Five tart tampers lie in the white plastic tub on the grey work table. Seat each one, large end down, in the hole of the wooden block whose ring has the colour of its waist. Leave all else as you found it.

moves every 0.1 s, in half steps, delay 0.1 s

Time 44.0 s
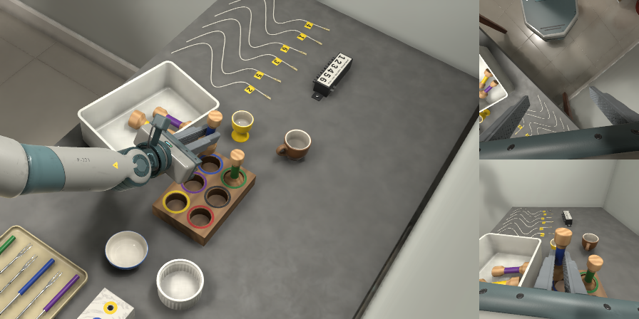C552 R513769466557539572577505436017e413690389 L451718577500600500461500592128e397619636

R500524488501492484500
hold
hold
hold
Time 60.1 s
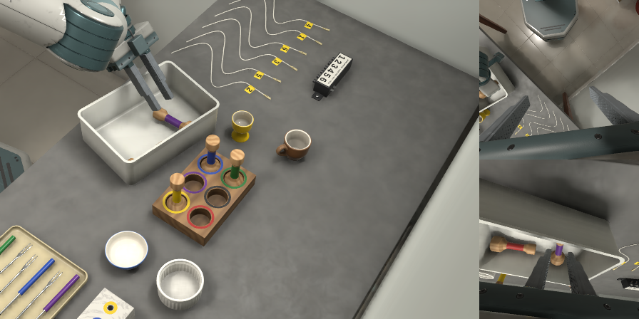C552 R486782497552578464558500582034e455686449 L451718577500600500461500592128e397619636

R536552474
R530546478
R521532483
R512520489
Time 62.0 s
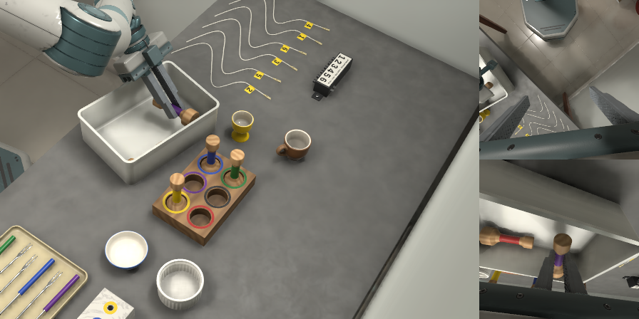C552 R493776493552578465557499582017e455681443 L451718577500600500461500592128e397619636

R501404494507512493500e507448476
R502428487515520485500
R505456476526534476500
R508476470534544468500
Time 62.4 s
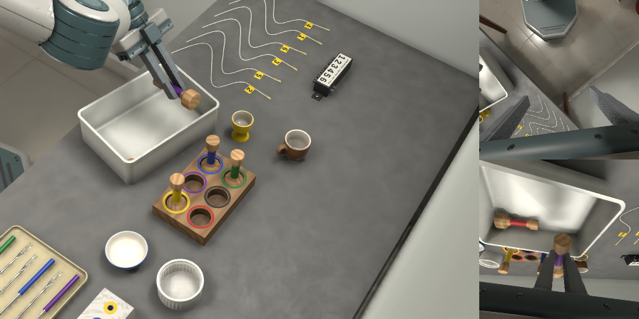C552 R494762491554577465566488574017e455674437 L451718578500600500461500592128e397619636

R509490463541552463500
R510496461545556458500
R508498462547558458500
R510496461547558458500
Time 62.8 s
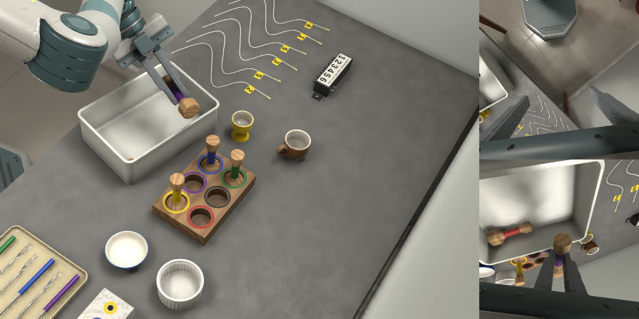C552 R496761484560573466579455542017e451679429 L451718577500600500461500592128e397619636

R510496461547558458500
R510496461547558458500
R508496462547558458500
R510496459546558456500
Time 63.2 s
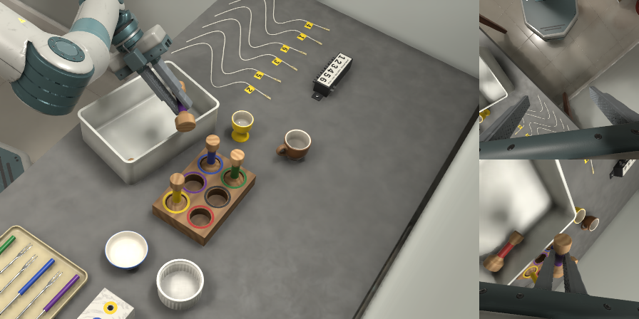C552 R498761477565567464571430497017e446685423 L451718577500600500461500592128e397619636

R510496459546558456500e480524484
R508496460547558458500e492506491
R508496460548558457500e502492500
R508496460547558458500e507488503
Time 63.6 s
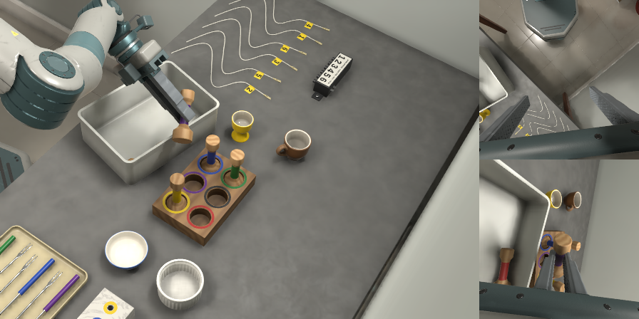C552 R500761469568561458542422454017e443687420 L451718577500600500461500592128e397619636

R510496461547558458500e505494503
R510496461547558458500e500502502
R508496460547560458500e498506498
R508496460547560458500e495508497
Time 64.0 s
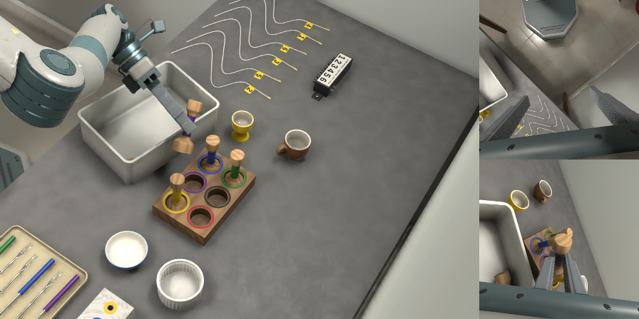C552 R502761462566557451501434425017e443686420 L452718577500600500461500592128e397619636

R508496460547558458500e502496500
R508498462547558458500e509482504
R508504462547558458500e516472509
R508514462547558460500e515478511
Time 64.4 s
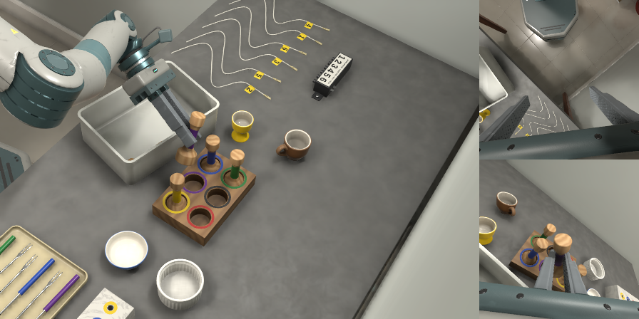C552 R504761455562555444458463417017e444684419 L451718577500600500461500592128e397619636

R507534466543554463500e506500511
R504550469538546466500e498520511
R501550477527534474500
R501538484519522482500
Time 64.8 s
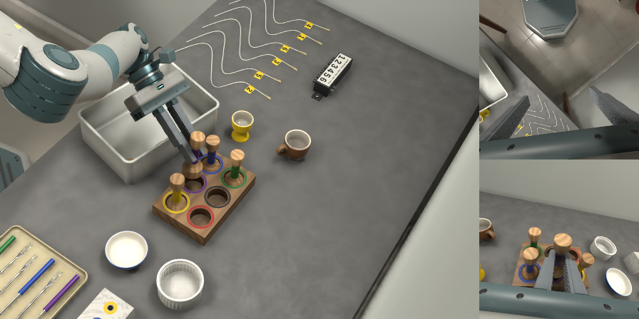C552 R506769449557556440430494429017e444686421 L452718577500600500461500592128e397619636

R499520494511512492500
R498508498
hold
hold
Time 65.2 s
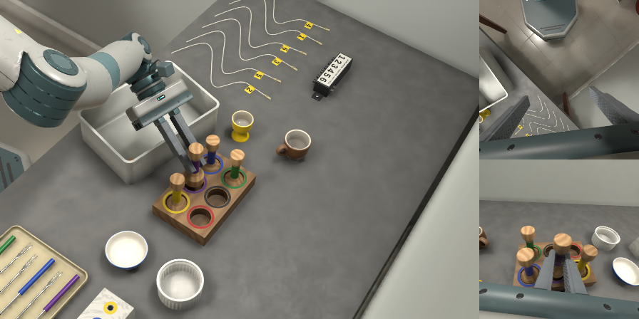C552 R506772448555557440426500432017e444687421 L451718577500600500461500592128e397619636

hold
R496498501
R496502501502500498500
R496508501
R498516500
R498522502
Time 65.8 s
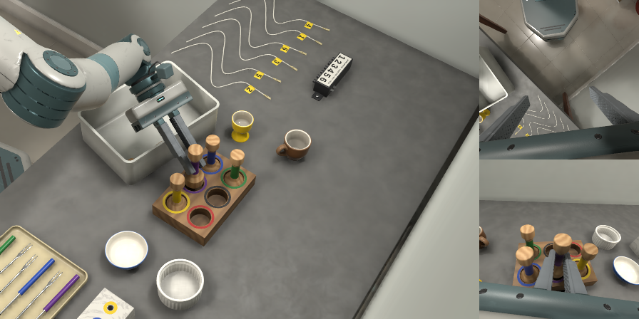C552 R506774448556557440426501432017e444688421 L451718577500600500461500592128e397619636

R498526502
R496526501
R496524501
R496518501
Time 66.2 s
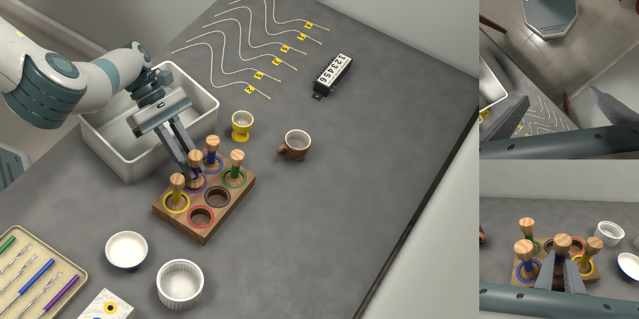C552 R506779448556557440426501432017e443691423 L452718577500600500461500592128e397619636

R498512500
hold
hold
hold
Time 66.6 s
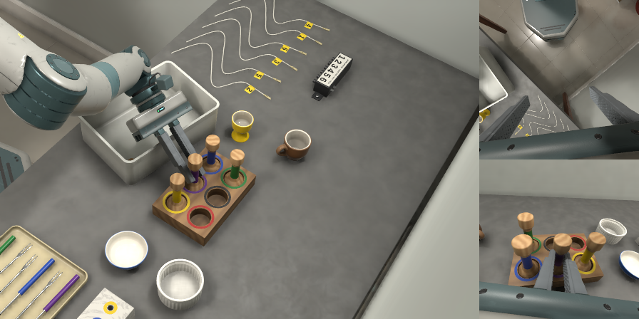C552 R506781448556557440426501432017e443692424 L451718577500600500461500592128e397619636

R496498501500500500523
hold
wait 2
R498494502
R493482506
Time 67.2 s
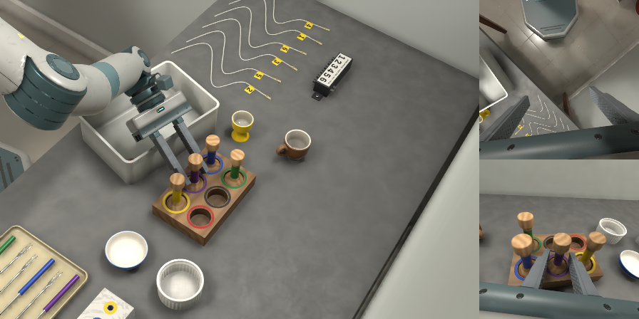C552 R506781448556557440426501432040e443692424 L451718577500600500461500592128e397619636

R488464513
R478432523500500502500
R470406533499498504500e519448494
R466392542498492513500e525428495
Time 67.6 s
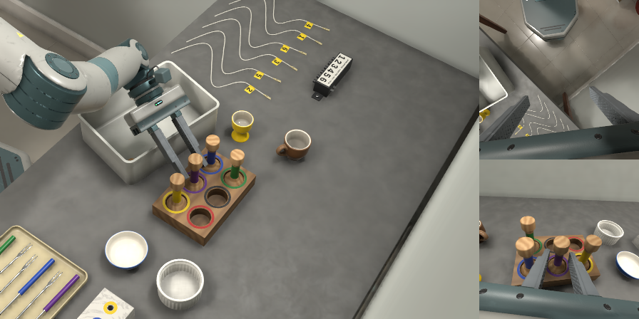C552 R504776450556558440427500432040e443690423 L452718577500600500461500592128e397619636

R465396548497484525500e525422495
R465414550496474542500
R469438549495466556500
R475464546493458567500
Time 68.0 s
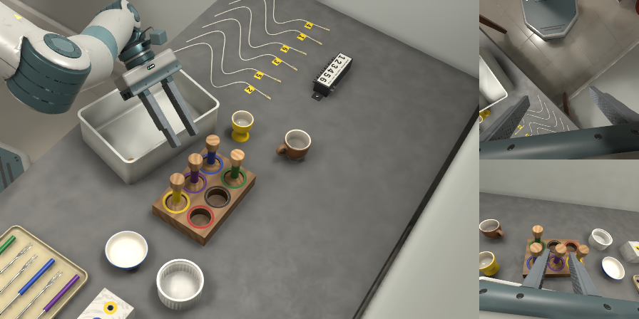C552 R498757459551566446436487424040e447675420 L451718578500600500461500592128e397619636

R481482545494456571485
R482494540494454573500
R482496542494454573500
R482498540494454573500
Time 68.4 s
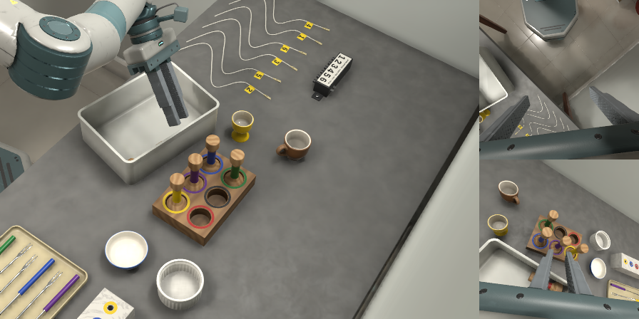C552 R495754466533583454470463412025e450668421 L451718577500600500461500592128e397619636

R482498540496454572500
R481498539497456574500
R483500538494454573500
R481514535494454573500e532508587
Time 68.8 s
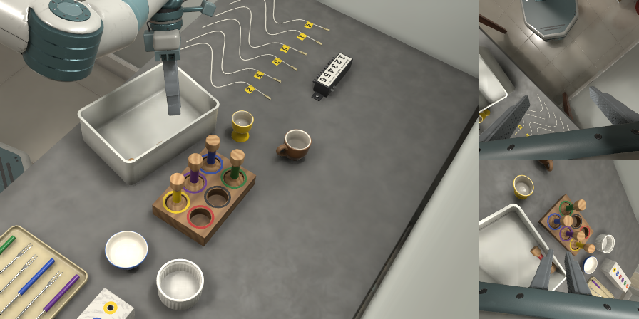C552 R492754473505590457514456411025e454666431 L451718577500600500461500592128e397619636

R475532528494454573500
R471556518496456570500
R467578509495458566500
R467588501497464556500
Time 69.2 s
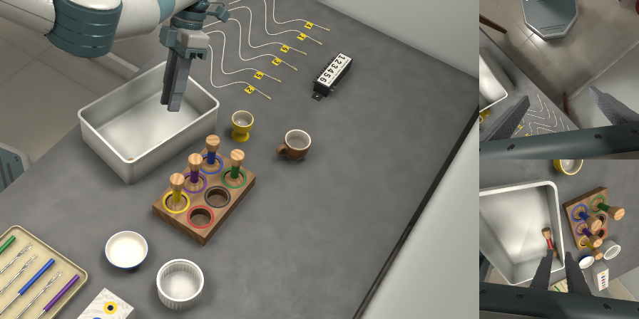C552 R488762477478585452554469422025e458673447 L451718578500600500461500592128e397619636

R470584494497472544500
R478564492499482527500
R484542493500490512500
R491520496
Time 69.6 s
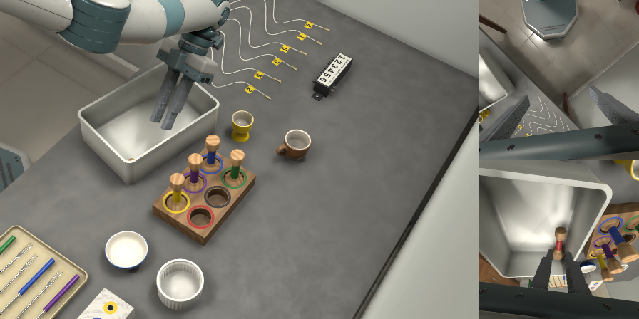C552 R484776476466577446572484432025e458682456 L452718577500600500461500592128e397619636

R495508497500498500500
hold
R498498500
hold
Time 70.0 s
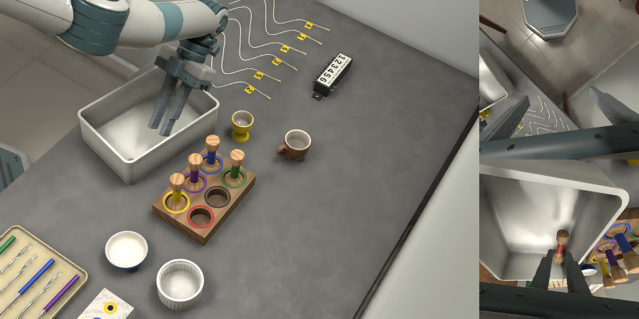C552 R483778476466577446573485433025e457683457 L451718577500600500461500592128e397619636

R496498501
R493506493500500498500
R487516484
R479536469498500498500
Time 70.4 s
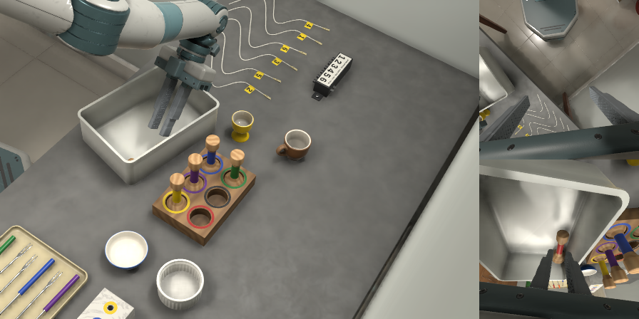C552 R483779475466577446573485433025e457684455 L451718577500600500461500592128e397619636

R474550460
R474552460
R477544466
R481532475
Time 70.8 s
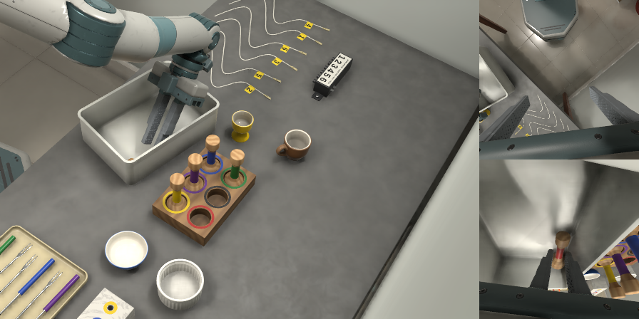C552 R479787469466576445573484433025e455688452 L451718577500600500461500592128e397619636

R487520484
R493510493
hold
hold
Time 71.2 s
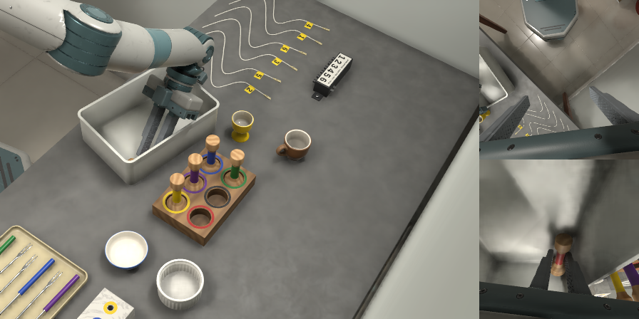C552 R477791466466576445573484433025e454689451 L451718577500600500461500592128e397619636

R498498500500500500475
hold
R496496501
hold
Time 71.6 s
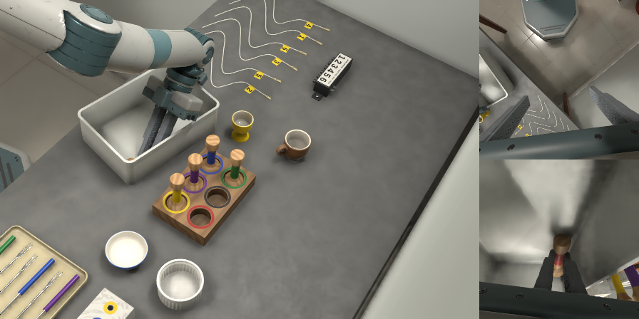C552 R477791466466576445573484433017e454690451 L451718577500600500461500592128e397619636

hold
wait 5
R496480501
R496460501
R498424500
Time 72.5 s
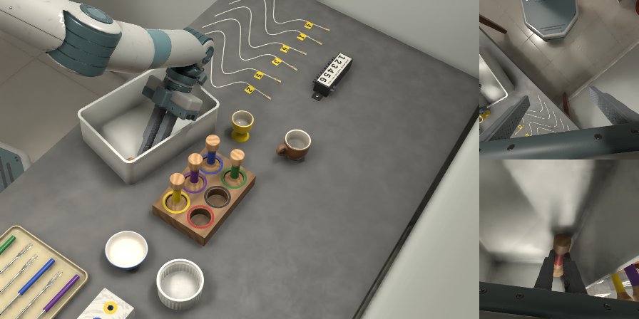C552 R477790466466576445573484433017e454688449 L452718577500600500461500592128e397619636

R498394498502500500500
R501370496505500497500
R506362489513498493500
R516362476526494487500
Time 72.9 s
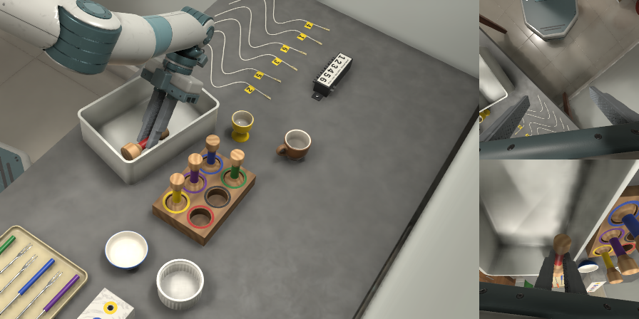C552 R478772465469578447573484434017e455675438 L452718577500600500461500592128e397619636

R527372462538492478500
R539394449553488469500
R547418439564486464500
R550448437572484461500
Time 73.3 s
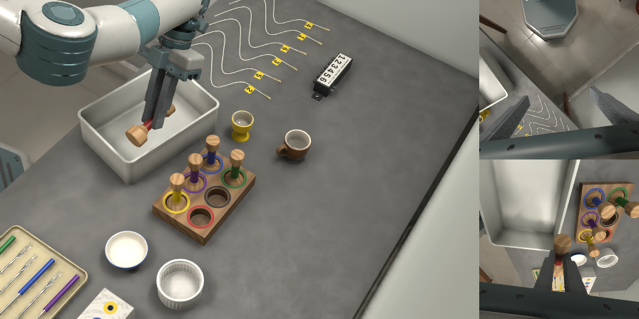C552 R483751459484593467575490435017e444661410 L451718577500600500461500592128e397619636

R554468436573484459500
R555484438573484457500
R555490440572484455500
R550494445565486458500
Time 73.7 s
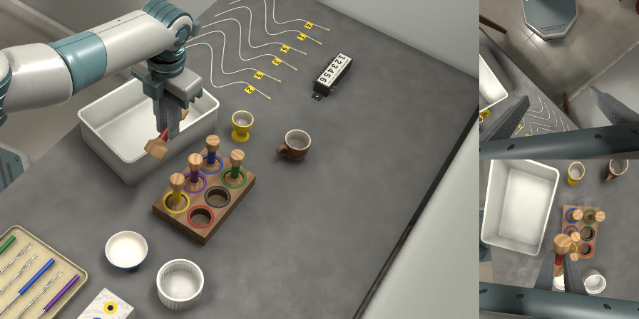C552 R493746447509599510580499440017e420657385 L451718577500600500461500592128e397619636

R545496448558488464500
R539498453552488467500
R536508458545490470500
R533518461540492474500
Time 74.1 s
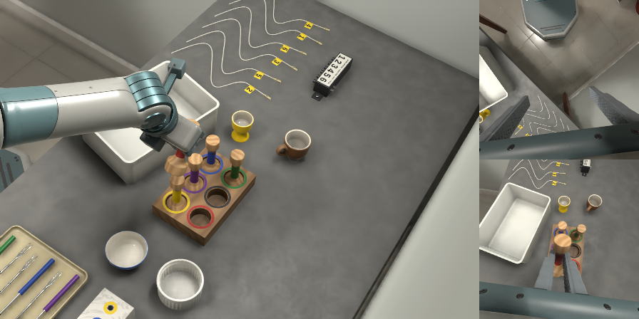C552 R500746439526585545585502448017e409656378 L451718577500600500461500592128e397619636

R529524463536494476500
R528532466534494479500
R526552468532494479500
R523574475529494480500
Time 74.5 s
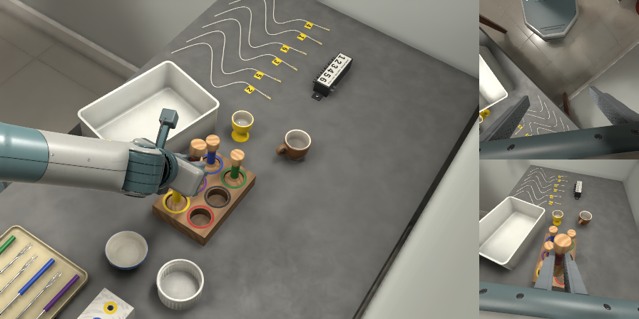C552 R506751432534569564588502452017e411661380 L451718577500600500461500592128e397619636

R516586480521498483500
R510586490512500489500
R504568497
R498548500
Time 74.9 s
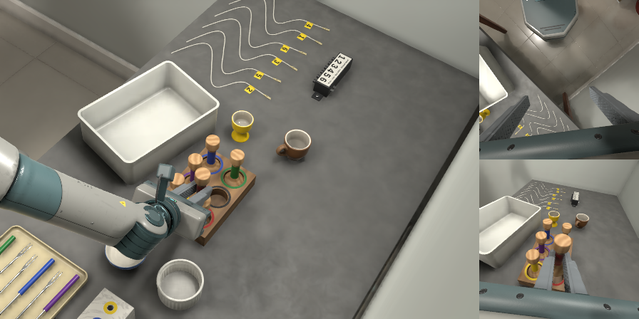C552 R509764429537558572589500454017e416671385 L452718577500600500461500592128e397619636

R496524501
hold
hold
hold
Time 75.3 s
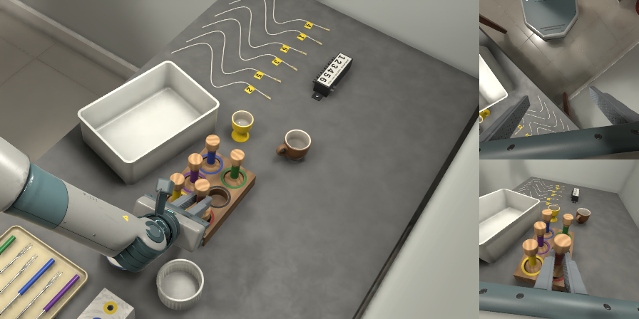C552 R509771429538558572589500454017e418677387 L451718577500600500461500592128e397619636

R498500502504500499500
R499502504507500496500
R499508504507500496500
R499512504
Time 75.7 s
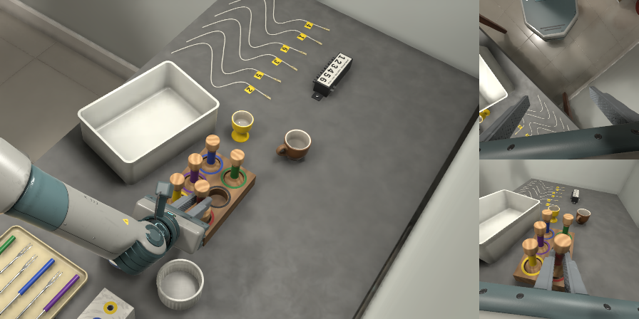C552 R509772429539555574589500454017e418679388 L451718577500600500461500592128e397619636

R497518505
R498522502
R496524501
R496528503
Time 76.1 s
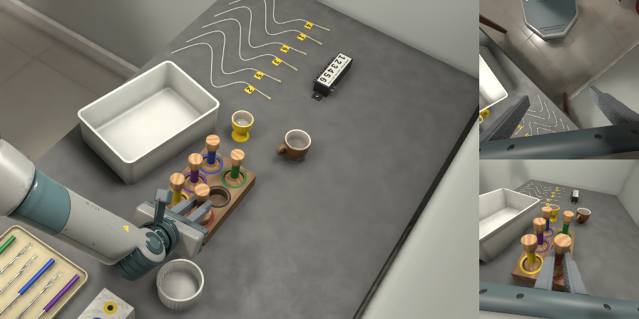C552 R509776429539554575589500454017e419683391 L451718577500600500461500592128e397619636

R496520503
R498512502
hold
hold
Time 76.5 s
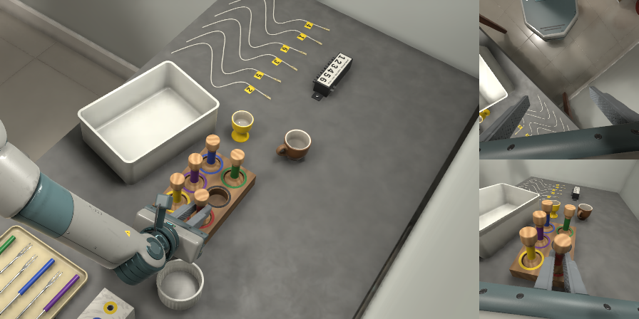C552 R509779429539554574589500454017e420686392 L452718577500600500461500592128e397619636

hold
R496496503500500500523
hold
hold
hold
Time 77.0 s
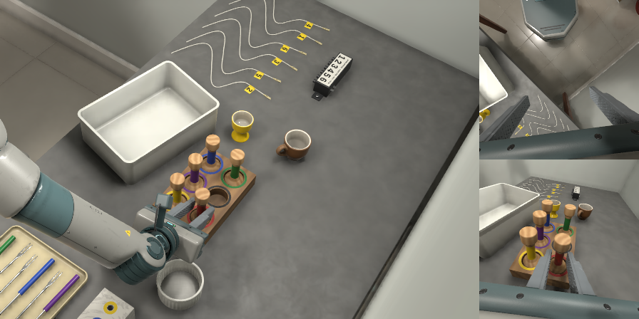C552 R509779429539554574589500454040e420686392 L451718577500600500461500592128e397619636

R498494498
R494484493
R491468486
R482440473
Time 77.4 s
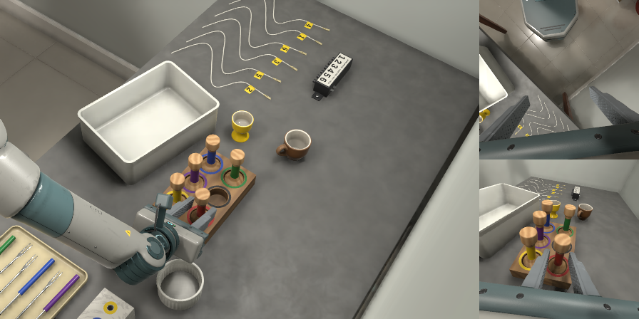C552 R509779429539554575589500454040e420685392 L451718577500600500461500592128e397619636

R474414460
R469394449
R466386446502498500540
R469392449502498500540
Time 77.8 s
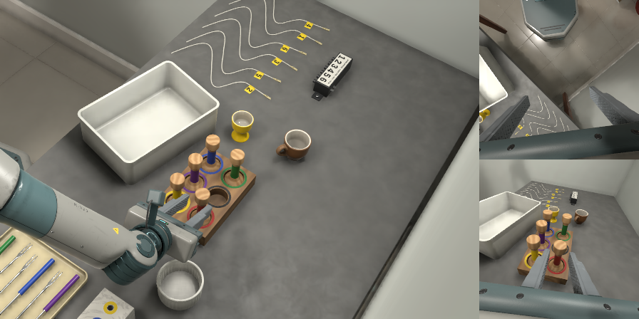C552 R505764421539555574588500453040e412670382 L451718577500600500461500592128e397619636

R473406457502498500540
R481432467500500500514
R486454480
R492474489
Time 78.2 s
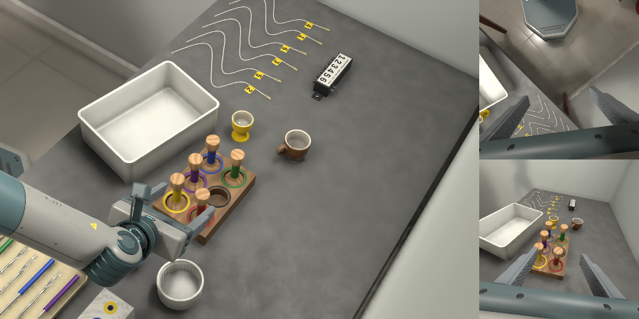C552 R501749413539554574589500454090e407661377 L451718577500600500461500592128e397620636

hold
hold
hold
hold
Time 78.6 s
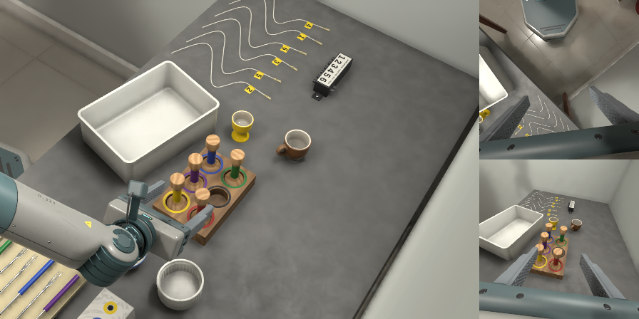C552 R501747412539554575589500454090e406660377 L452718577500600500461500592128e397620636

hold
hold
hold
hold
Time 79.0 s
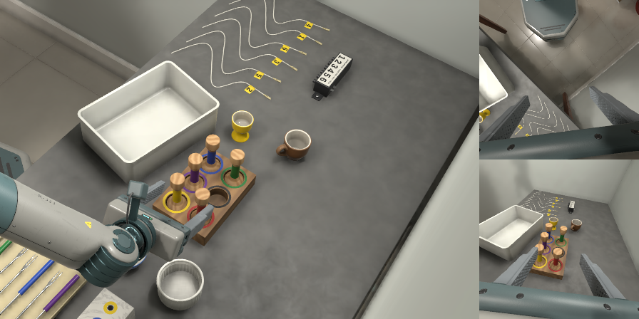C552 R501747412539554575589500454090e406660377 L451718577500600500461500592128e397619636

hold
hold
hold
hold
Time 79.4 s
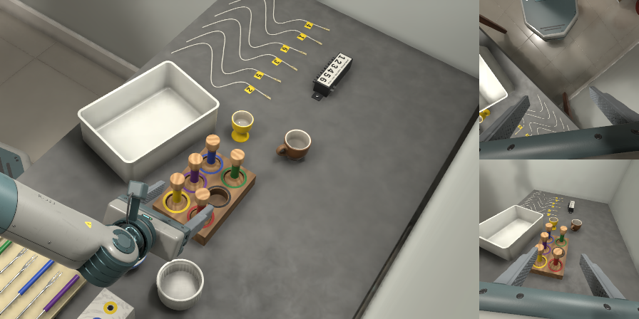C552 R501747412539554575589500454090e406660377 L451718577500600500461500592128e397619636

done
